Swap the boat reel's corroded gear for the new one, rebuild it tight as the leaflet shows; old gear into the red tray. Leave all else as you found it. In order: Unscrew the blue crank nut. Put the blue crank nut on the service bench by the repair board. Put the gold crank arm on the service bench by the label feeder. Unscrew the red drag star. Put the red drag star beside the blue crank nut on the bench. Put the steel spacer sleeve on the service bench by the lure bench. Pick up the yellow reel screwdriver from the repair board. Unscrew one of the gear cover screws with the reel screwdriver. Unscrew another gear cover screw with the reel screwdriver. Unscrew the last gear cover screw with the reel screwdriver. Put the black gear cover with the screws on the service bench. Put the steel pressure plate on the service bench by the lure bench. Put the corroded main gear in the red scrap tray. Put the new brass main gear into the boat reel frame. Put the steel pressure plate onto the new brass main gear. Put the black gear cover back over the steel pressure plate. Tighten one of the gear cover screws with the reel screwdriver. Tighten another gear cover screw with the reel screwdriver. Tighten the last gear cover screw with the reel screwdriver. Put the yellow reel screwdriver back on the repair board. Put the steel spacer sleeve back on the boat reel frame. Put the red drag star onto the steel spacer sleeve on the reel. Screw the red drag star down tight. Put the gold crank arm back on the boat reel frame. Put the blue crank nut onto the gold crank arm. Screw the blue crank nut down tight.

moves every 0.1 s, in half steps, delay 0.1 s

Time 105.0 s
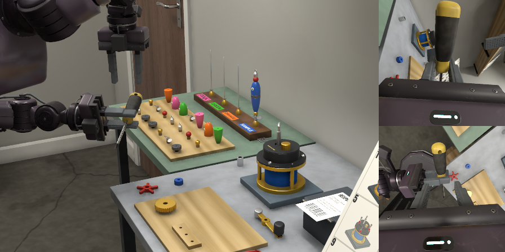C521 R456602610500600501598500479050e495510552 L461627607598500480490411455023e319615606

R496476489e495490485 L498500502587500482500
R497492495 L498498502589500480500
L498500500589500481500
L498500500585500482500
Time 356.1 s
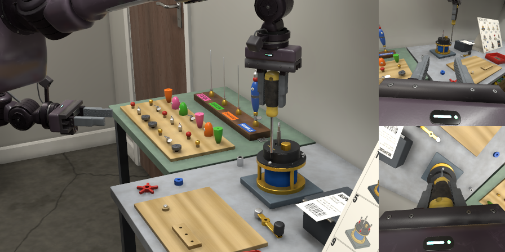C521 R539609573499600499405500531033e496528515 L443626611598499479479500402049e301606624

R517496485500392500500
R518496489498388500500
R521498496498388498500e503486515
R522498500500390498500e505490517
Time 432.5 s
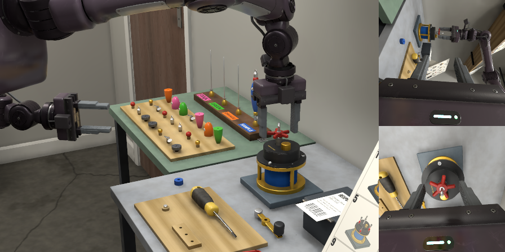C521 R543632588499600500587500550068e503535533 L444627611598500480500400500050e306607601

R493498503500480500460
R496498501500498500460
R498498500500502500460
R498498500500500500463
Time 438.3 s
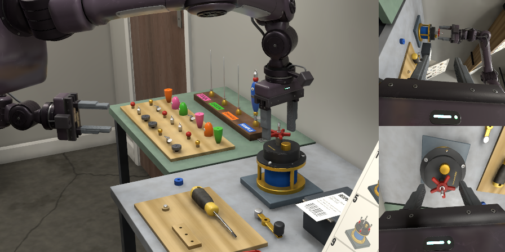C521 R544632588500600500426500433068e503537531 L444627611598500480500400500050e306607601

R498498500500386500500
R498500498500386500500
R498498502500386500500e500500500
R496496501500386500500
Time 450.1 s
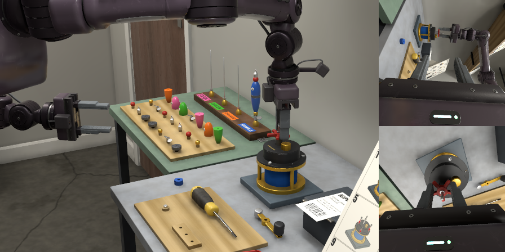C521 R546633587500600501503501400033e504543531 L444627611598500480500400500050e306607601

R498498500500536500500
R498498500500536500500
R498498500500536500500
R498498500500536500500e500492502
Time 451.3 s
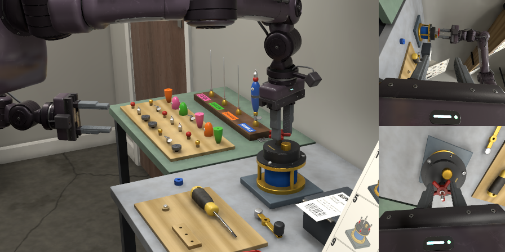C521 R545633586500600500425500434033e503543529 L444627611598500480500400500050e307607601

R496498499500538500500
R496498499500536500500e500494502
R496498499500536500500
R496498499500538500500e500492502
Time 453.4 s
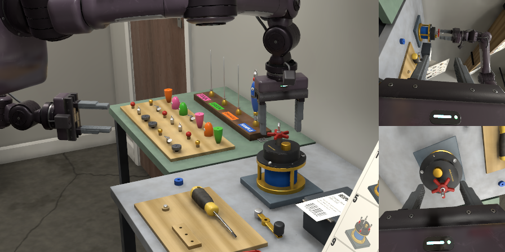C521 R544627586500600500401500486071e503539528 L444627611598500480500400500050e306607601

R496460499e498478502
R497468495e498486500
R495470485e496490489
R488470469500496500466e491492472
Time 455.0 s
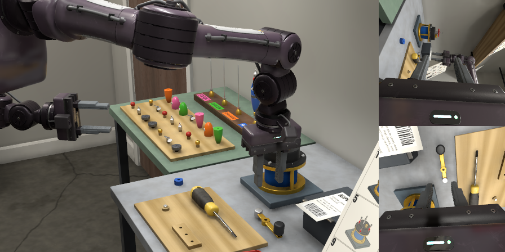C521 R532645546496600509406499467037e484550493 L444627611598500480500400500050e307607601

R497534495502496498500
R498512500502498498500
R496500499
hold
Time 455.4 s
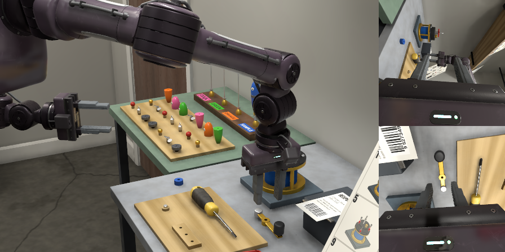C521 R532652544496599510407500464037e485549494 L444627611598500480500400500050e307607601

hold
hold
R498508502
R498520502
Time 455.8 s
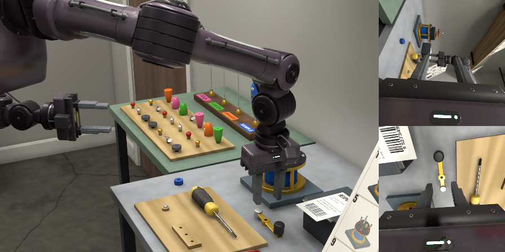C521 R532652544496599510407500464037e485549494 L444627611598500480500400500050e307607601

R495536503
R495546507
R495548505
R497540504
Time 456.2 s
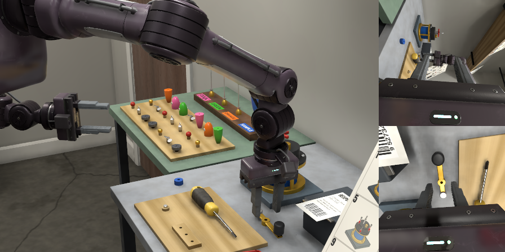C521 R531661545496599510407500464037e488549497 L444627611598500480500400500050e307607601

R498524502
R496510501
R496504501
hold
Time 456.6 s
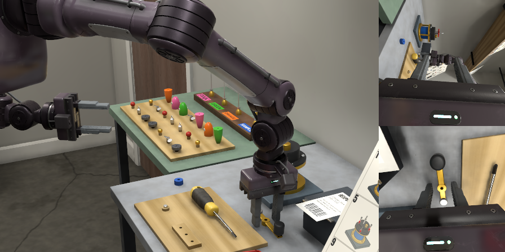C521 R531666546496599510407500464037e490549501 L444627611598500480500400500050e307607601

hold
R498496500500500500463
hold
hold
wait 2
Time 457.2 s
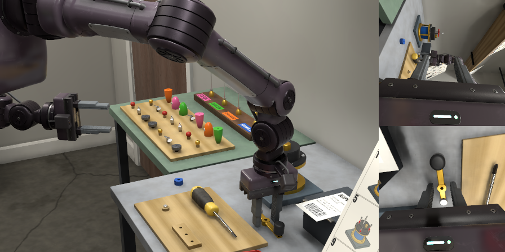C521 R531666546496599510407500464026e491549501 L444627611598500480500400500050e307607601

hold
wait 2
R498494500
R498490500
R496484501
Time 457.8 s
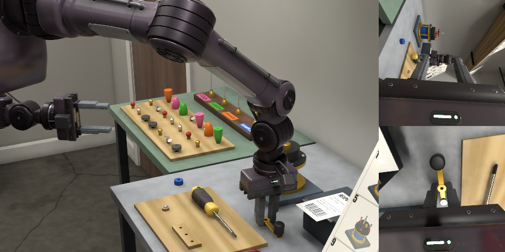C521 R531666546496599510407500464017e490549501 L444627611598500480500400500050e307607601

R496476501500498500500
R498456500500488500500
R498438500502472500500
R498424500502444500500
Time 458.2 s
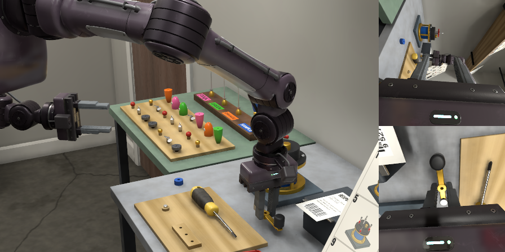C521 R531658546495599510409500458017e487549496 L444627611598500480500400500050e307607601

R502416500502422500500
R516416503502410500500
R527424505502410500500
R525444507502430500500
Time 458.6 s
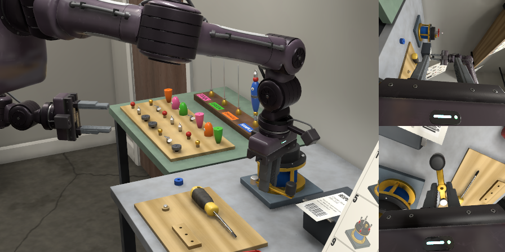C521 R533643546491599509441501419017e487548496 L444627611598500480500400500050e307607601

R519464506502454498500
R516474503502466498500
R514476503500470498500
R513476505500470498500
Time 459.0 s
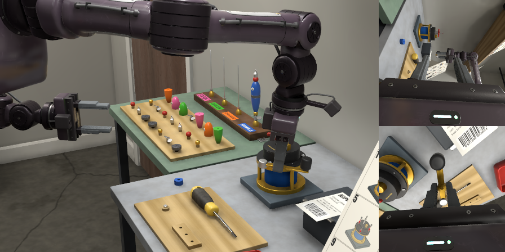C521 R539633547488599506481503402017e491546501 L444627611598500480500400500050e307607601

R515474505500468498500e514482521 Le504502501
R522462514502446498500e519462536
R531444528505420497500e527444552
R530448546505408497500e528442565
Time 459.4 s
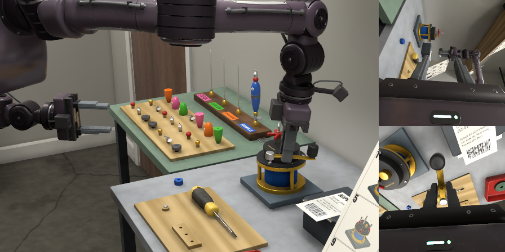C521 R543626550487599503517505402017e495539508 L444627611598500480500400500050e307606601

R524462566505404495500e527450572
R522476578505402495500e524458578
R521482583505404495500e521468581
R515486582505404493500e515478570
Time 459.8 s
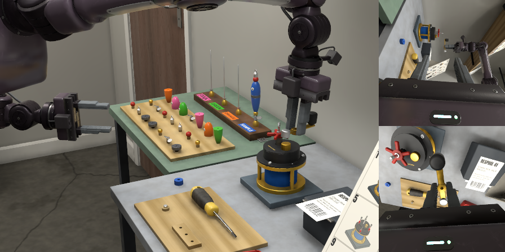C521 R550619564490599498578506438017e500530525 L444627611598500480500400500050e307607601

R505486580508404491500e509486551
R480486572507406493500e503492525
R460486561505412493500
R461488545505432493500
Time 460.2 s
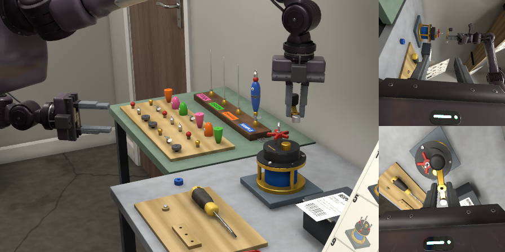C521 R550617580496600498600504497017e501527531 L444627611598500480500400500050e306607601

R470490529503454496500
R483494515502476498500
hold
hold
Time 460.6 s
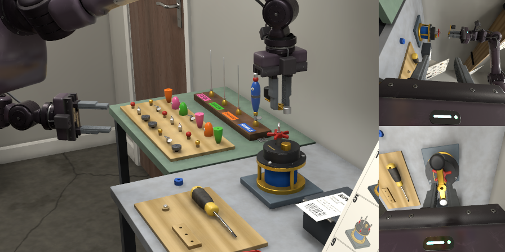C521 R544616587501600499594500535017e501526531 L444627611598500480500400500050e307607601

hold
hold
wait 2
R494496499
hold
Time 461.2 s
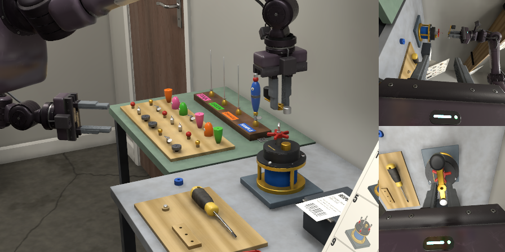C521 R544616587500600500594500535017e501526530 L444627611598500480500400500050e307607601

hold
hold
R498504502
R498512502
R498524500
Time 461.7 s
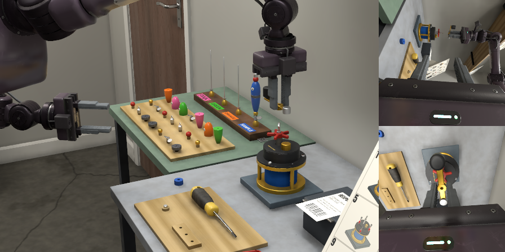C521 R544617587500600500594500535017e501526531 L444627611598500480500400500050e307607601

R498530500e507522505
R496530499e507526503
R496526499e506522503
R496522499e504516503
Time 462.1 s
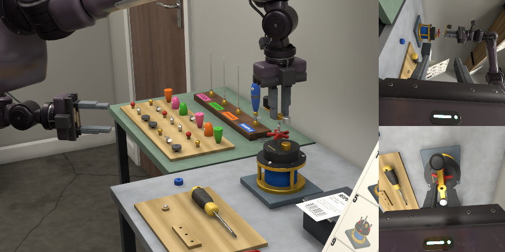C521 R544623587500600499594500535017e502531531 L444627611598500480500400500050e307607601

R498518500e504516503
R498516500
R496516499
R496512499
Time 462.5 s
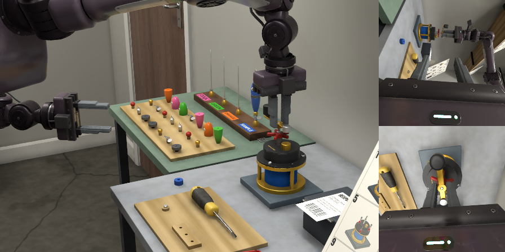C521 R544628587500600500594500535017e503533531 L444627611598500480500400500050e306607601

R498506500
hold
hold
hold
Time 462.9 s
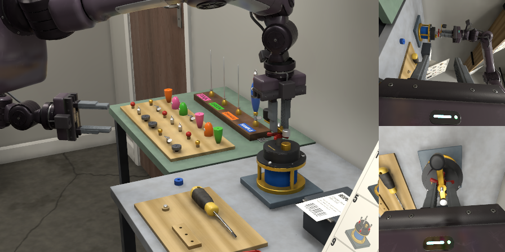C521 R544629587500600500594500535017e503534531 L444627611598500480500400500050e307607601

R496500499500500500519
hold
hold
hold
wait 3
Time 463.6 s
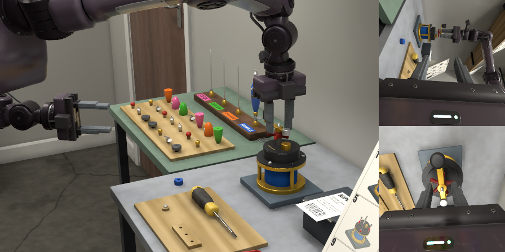C521 R544630587500600500594500535036e503534531 L444627611598500480500400500050e307607601

hold
R498490500
R498476500
R498462500
R496450499
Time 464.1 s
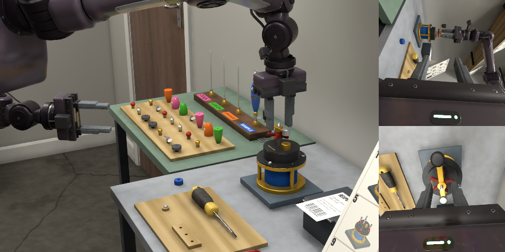C521 R544626587500600500594500535036e503533531 L444627611598500480500400500050e307607601

R494452499
R494466501
R481478502500498500500
R460482507498496500500
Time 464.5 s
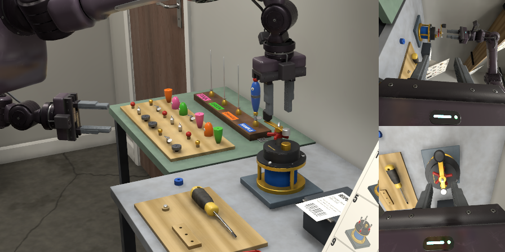C521 R543618587500600500594500535036e502531529 L444627611598500480500400500050e307607601

R437488512500494500497
R416498514500490500500
R405508516500490500500
R405514516500490500500e498500491
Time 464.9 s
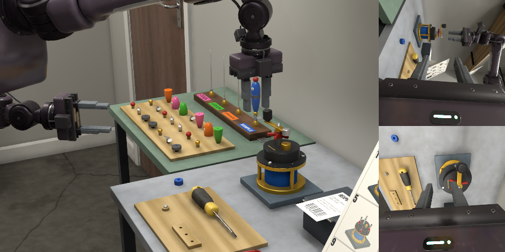C521 R526617591501600500591499541036e500531524 L444627611598500480500400500050e307607601

R411528516500490502500
R420544513500490502500
R424558512502490502500
R428564513502490502500
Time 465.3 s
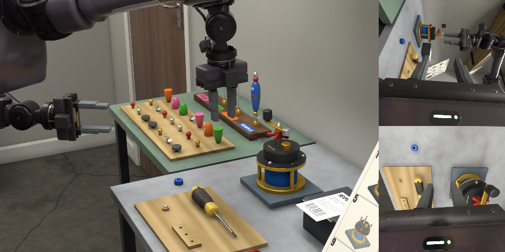C521 R508627594500600500588500548033e501533525 L444627611598500480500400500050e307607601

R428566513500490500500
R428566513500490500500e512528533
R431566511502490500500e510534532
R435562512502492500500e508542530
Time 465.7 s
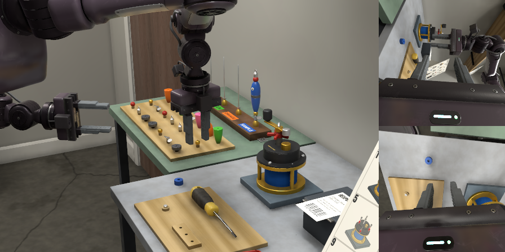C521 R495640596500600499584500554033e503537531 L444627611598500480500400500050e307607601

R445552510502492500500
R460534507500494500500
R477516504
R490506500
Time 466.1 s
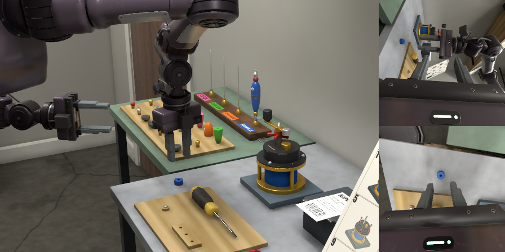C521 R485650598500600500582500558033e505544538 L444627611598500480500400500050e306608600

hold
hold
hold
hold
hold
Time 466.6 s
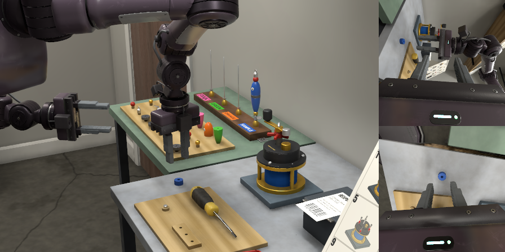C521 R484651598500600500582500558033e505544538 L444627611598500480500400500050e306608601

hold
R500500500
hold
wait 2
R496508499e500496508 Le504488501
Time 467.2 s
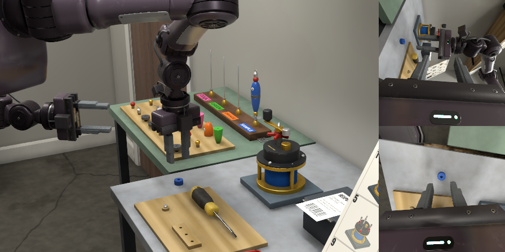C521 R485651598500600500582500558033e505544538 L444627611598500480500400500050e306608601

R496518501e502504513
R496536501e503526507
R498550500e501538506
R498548500
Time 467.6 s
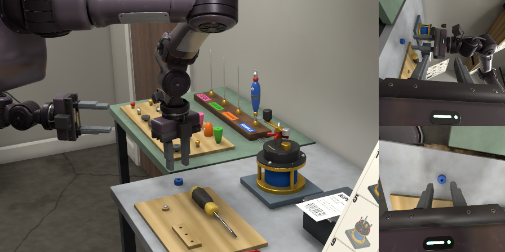C521 R484657598500600499582500558033e505546540 L444627611598500480500400500050e307606601

R498540500
R496526499
R498512500
R498504500
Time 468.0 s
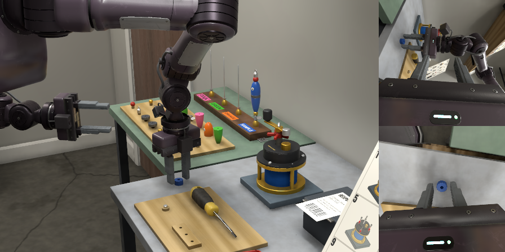C521 R484665598500600499582500558033e505551542 L444627611598500480500400500050e307606600

hold
hold
R498498500502500500467
hold
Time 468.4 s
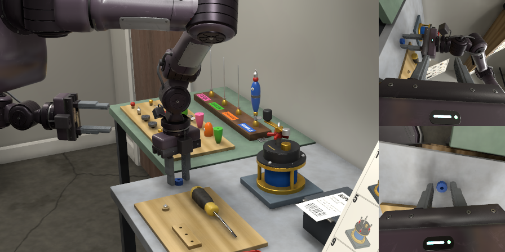C521 R484665598500600500582500558033e505552542 L444627611598500480500400500050e307606601

hold
hold
hold
hold
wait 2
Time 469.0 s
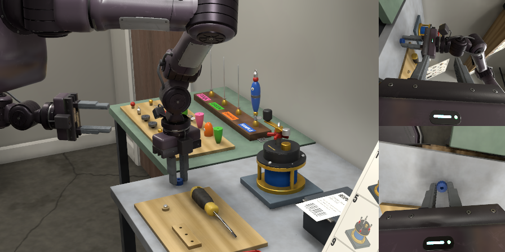C521 R484665598500600500582500558021e505552542 L444627611598500480500400500050e307606601

R498494502
R498488502
R498482500
R500476498
R509458496
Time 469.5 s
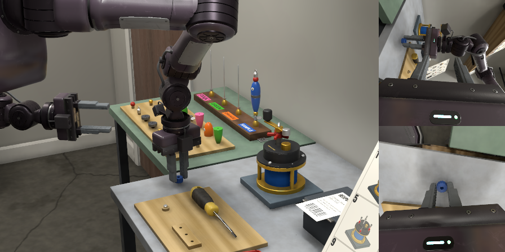C521 R485663598500600501582500558021e505550540 L444627611598500480500400500050e307606601

R522440494
R542428492
R559424489
R568422487
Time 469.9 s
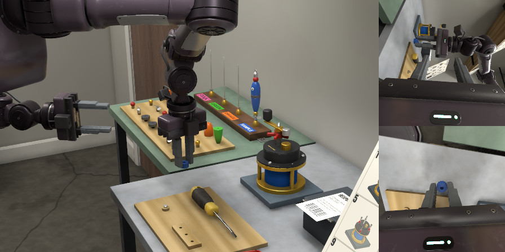C521 R490651597500600501582500558021e504546534 L444627611598500480500400500050e307606601

R572422487
R570422487e492472476
R570422487
R572422487
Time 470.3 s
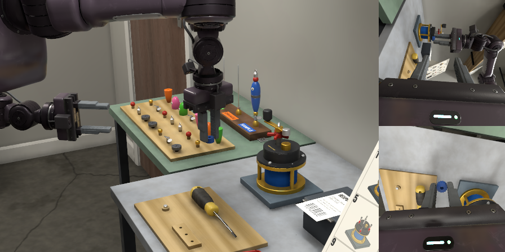C521 R508632594500600501582500558021e502539524 L444627611598500480500400500050e307605601

R572426487e494470497
R578438486e496468501
R585454484
R591474483
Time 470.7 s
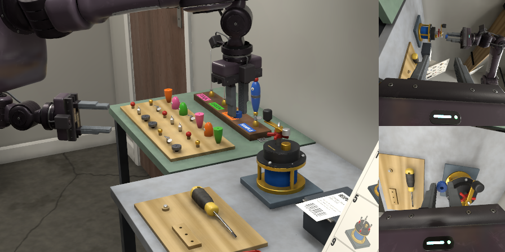C521 R525618591499600501582500558021e501533524 L444627611598500480500400500050e307606601

R589490484
R568496487
R542496492
R517496495
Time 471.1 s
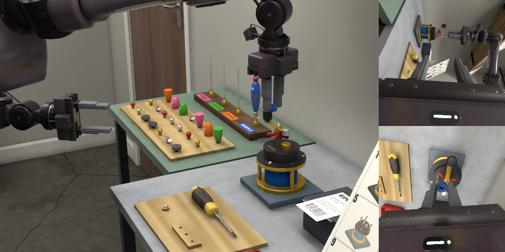C521 R541616588499600501582501558021e502533528 L444627611598500480500400500050e307606601

hold
hold
hold
R498504502
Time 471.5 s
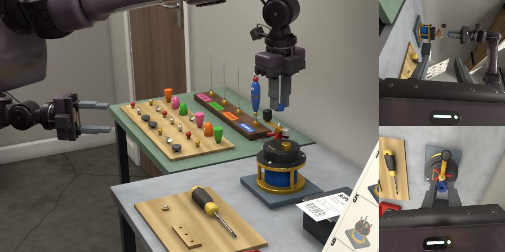C521 R544615587500600500582500558021e502533528 L444627611598500480500400500050e307606601

R496510501
R496520501
R496526499
R498526500
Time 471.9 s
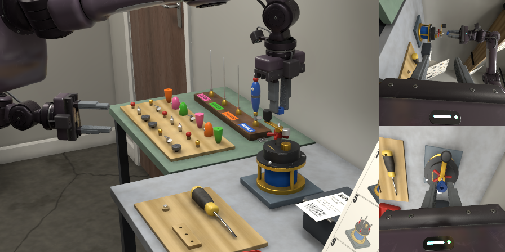C521 R544619588500600500582500558021e502534529 L444627611598500480500400500050e307606601

R498522500
R496518499
R496514499
R496508499
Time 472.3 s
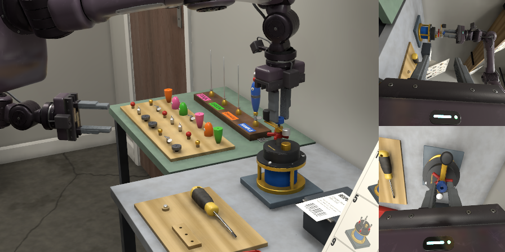C521 R544624588500600500582500558021e503535529 L444627611598500480500400500050e307606601

R498504500
hold
hold
hold
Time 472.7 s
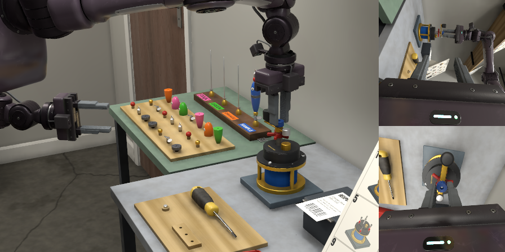C521 R544625587500600500582500558021e503536530 L444627611598500480500400500050e307606601

R498502500500546500500
R498502502500594500500e500506498
R498502502500612500500
R498502502500614500500
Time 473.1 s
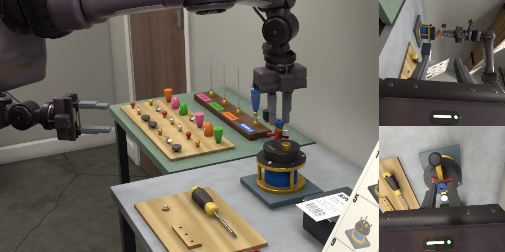C521 R544625587500600500600500506021e503537530 L444627611598500480500400500050e307606601

R498502502500614498500
R498502502500614498500e500502500
R498502500500614500500e500494502
R496502499500614500500
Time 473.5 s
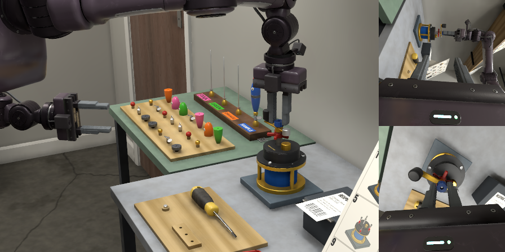C521 R544625587500600500570500429021e503538529 L444627611598500480500400500050e307606601

R496502501500614500500e501502504
R496502501500614500500e501496506
R496502501500614500500
R496502501500614500500e501504504
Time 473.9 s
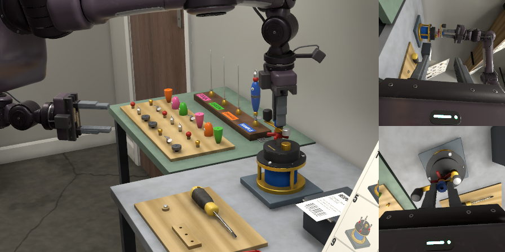C521 R544625587500600500503500400021e503537529 L444627611598500480500400500050e307606601

R496502501500614500500e501494506
R496502501500614500500
R496502501500612500500
R496502501500612500500e501498506
